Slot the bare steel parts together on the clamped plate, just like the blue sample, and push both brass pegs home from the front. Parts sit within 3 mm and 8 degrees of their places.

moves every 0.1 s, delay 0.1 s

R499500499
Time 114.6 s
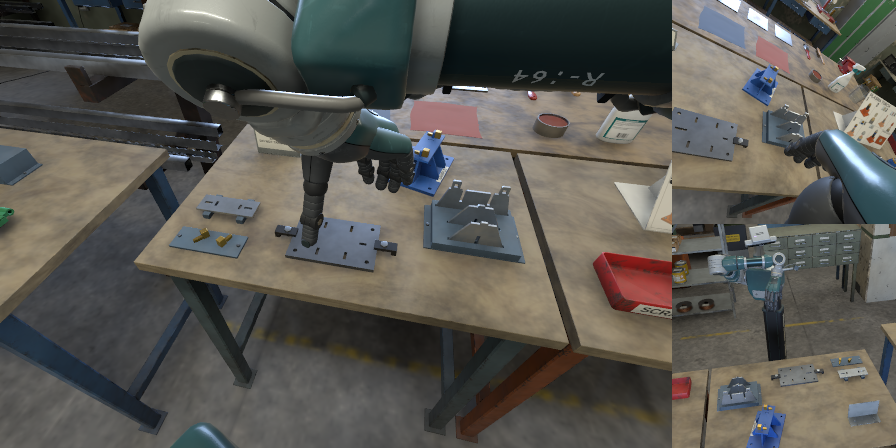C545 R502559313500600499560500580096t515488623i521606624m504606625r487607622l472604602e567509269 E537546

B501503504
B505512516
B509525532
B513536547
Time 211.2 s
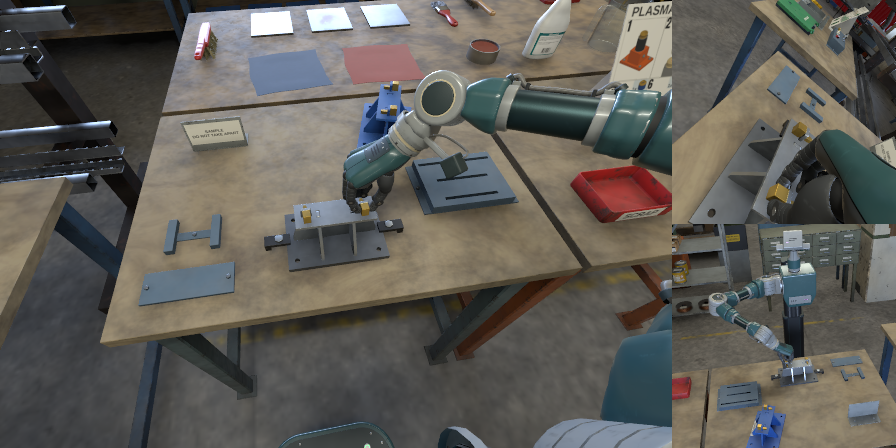C554 R513614340502600499401502483003t515533624i516559626m506544574r490540566l479539559e599547300 E490554

Rt501508498l501500497
Rt501509497m500500497r500500497
Rm500500497r500500497l501501497
Rm500500497
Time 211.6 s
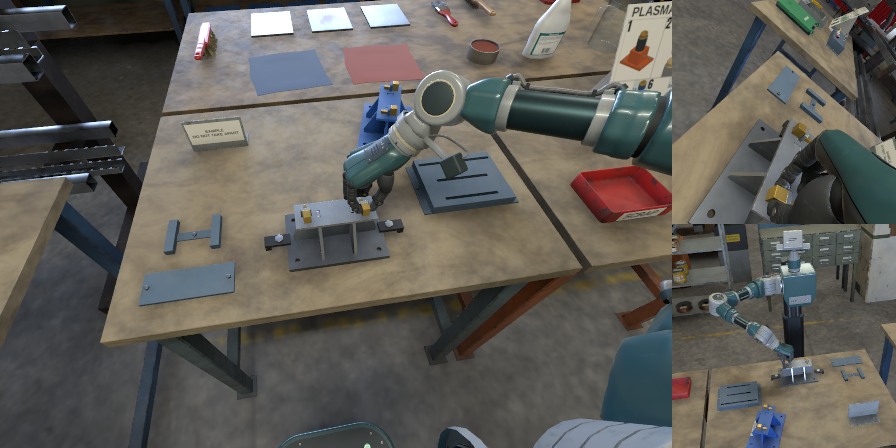C554 R513614340502600499401502483002t515534624i516558626m506544570r490540562l479539556e599547300 E490554

Rt501508498m500500497r500500497l500500498
Rm500500497r500501497l500500498
R499499499500501500500
Rm500500497r500501498l500501498
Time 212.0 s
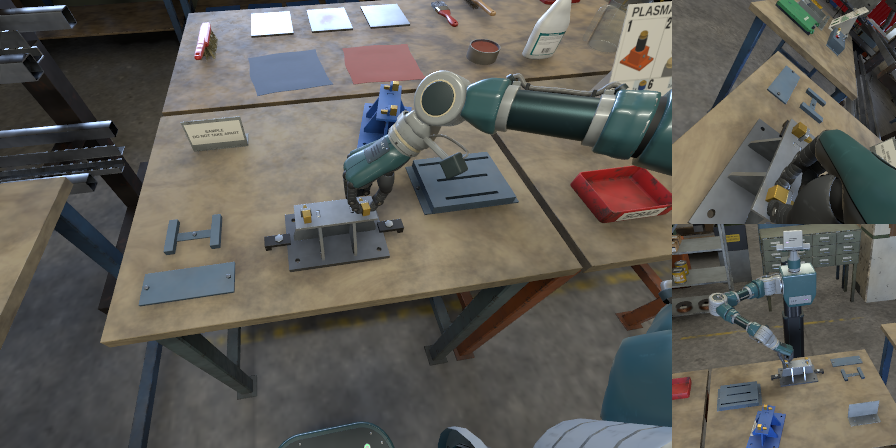C554 R513614340502600499401501484003t515534624i516558626m506544566r490541558l479540553e599547300 E490554

R499500500500502500500e501498499
R499499500500504500500m500500497r499501499l500501499e502496498
R499499500501504500500
R499500500501504500500
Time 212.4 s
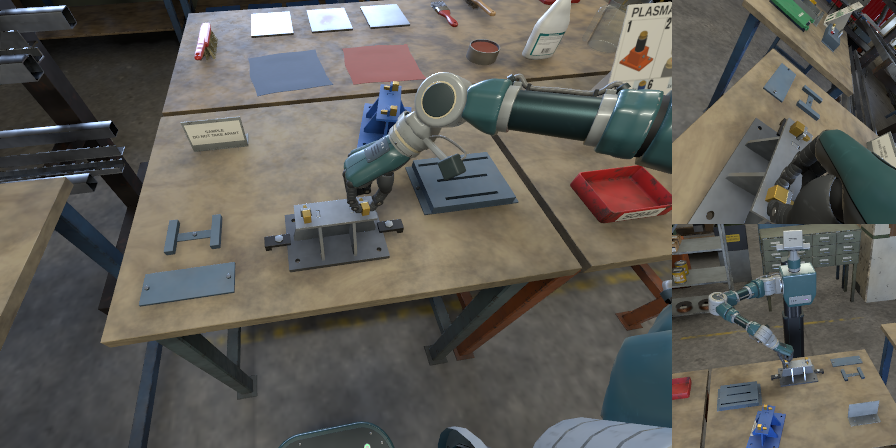C554 R513615340502600499401501488003t515534624i516558626m506544563r490541557l479541551e600547299 E490554

R499500500500503500500m500501499r500501499l500501499
R499499500500503500500
hold
hold
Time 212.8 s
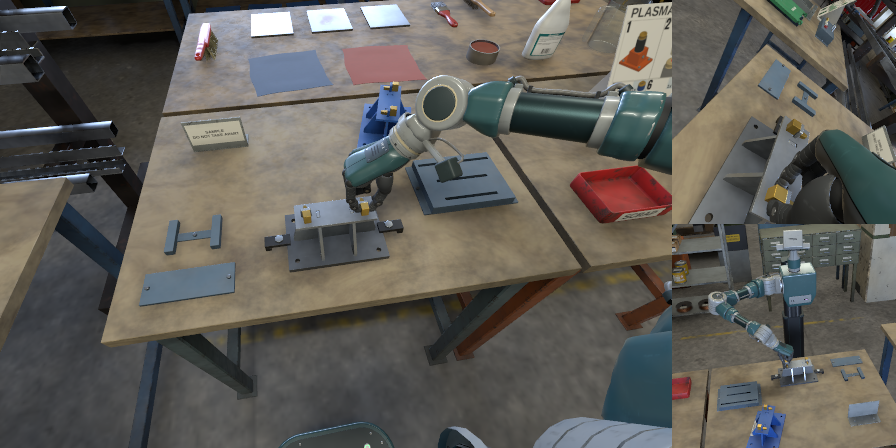C554 R513615340501600499400501492003t516534624i516558626m506545562r490542556l478542551e600547299 E490554

Ri501492498r500501500
R499497500t500503499i500496499
R499494499t500499500i500501500r500499500
R499490499r500499500
R501482498t500498500i500501500
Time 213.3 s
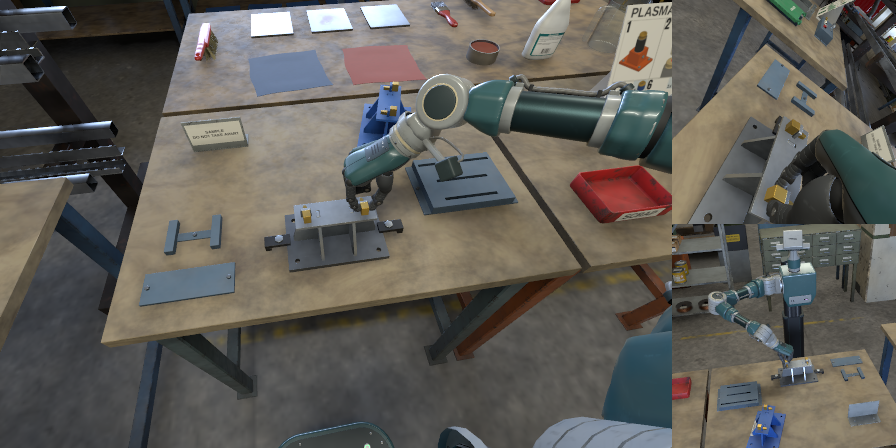C554 R513613340502600499400501492005t515532624i516560626m506545562r490542556l478542551e600546298 E490554

R503476497t500498500i500502500
R509472495t500496500i499505500m500500502r500500502l500499501
R514470494t500492500i499509500m500500504r500499504l501498505e510492487
R517470493t500494500m500497505r500497504l500499504e511492485
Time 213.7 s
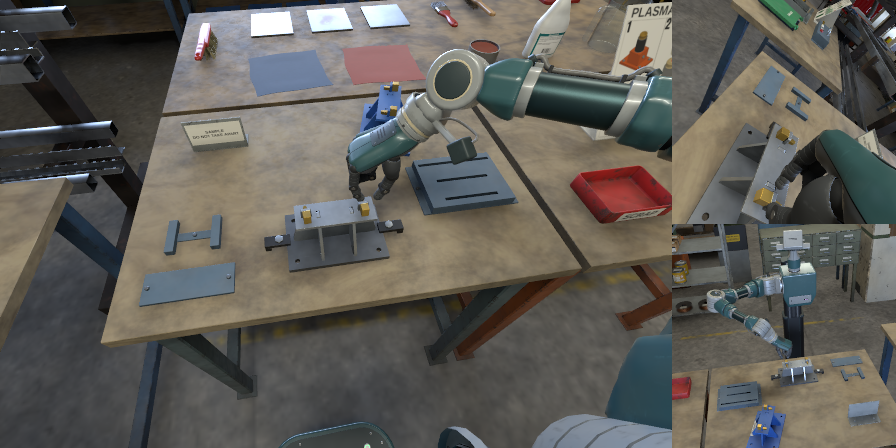C554 R517601339501600499400501492012t515528624i516565626m506545564r490541558l478540552e604543294 E490554

R517473493m500499504r500499506l501498503e511495485
R513480495i500501499m500499506l500499504
R507488496m500500505
R502494498m500500505r500500502l500501503
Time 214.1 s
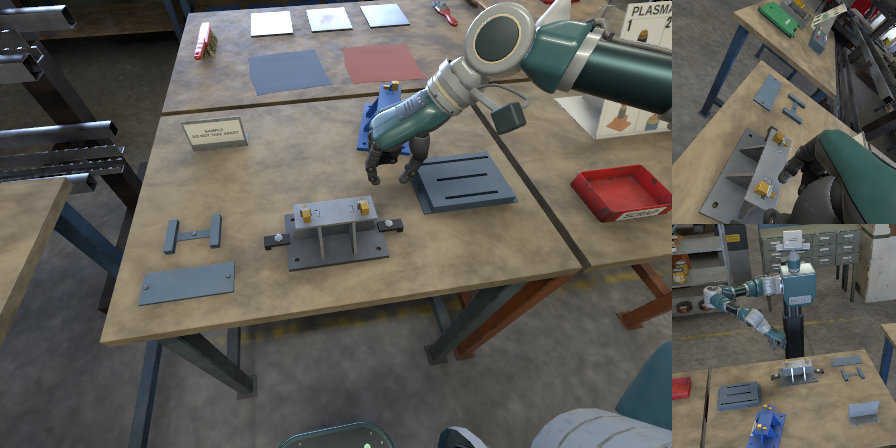C554 R523591338501600499400501492017t515524624i516569625m506543571r490540564l478539558e607541289 E490554

Rr500500502l501500502
R500500499
hold
hold
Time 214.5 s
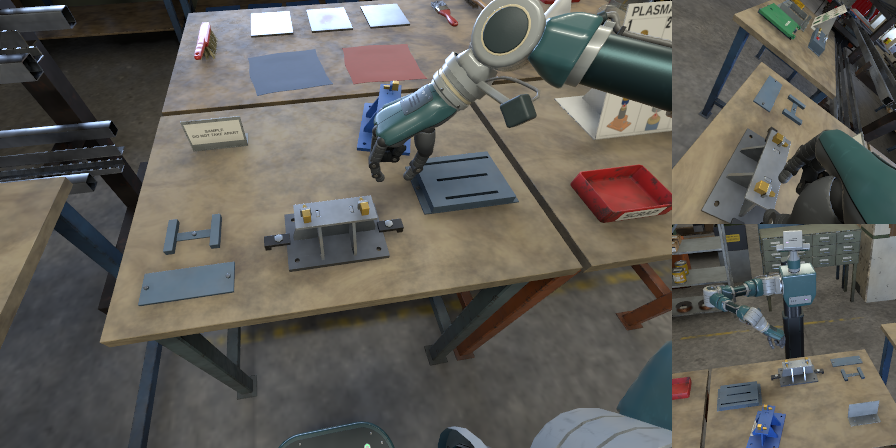C554 R523591338501600499400501492017t515524624i516569625m506543574r490540566l479539559e608541289 E490554

hold
hold
hold
hold
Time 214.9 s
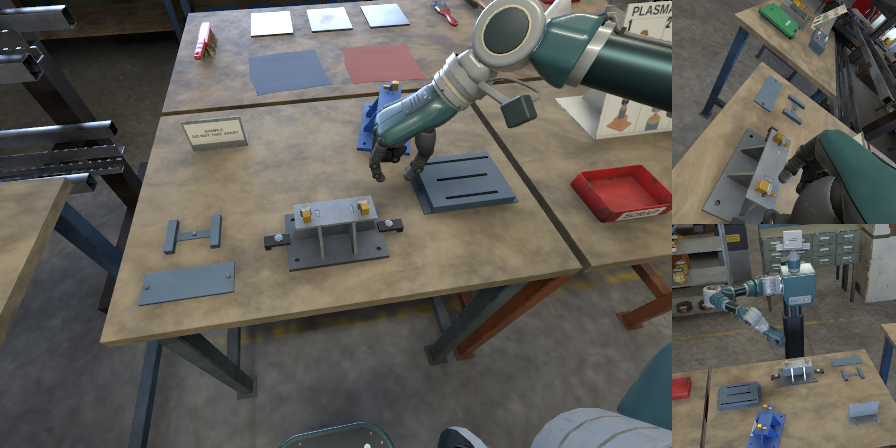C554 R523591338501600499400501492017t515524624i516569625m506543574r490540566l479539560e607541289 E490554

hold
hold
hold
hold
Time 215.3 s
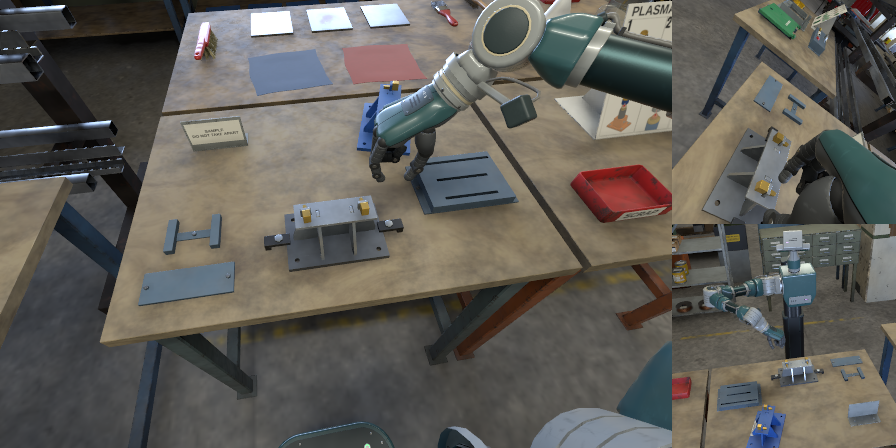C554 R523591338501600499400501492017t515524624i516569625m506543574r490540566l479539560e607541289 E490554

done
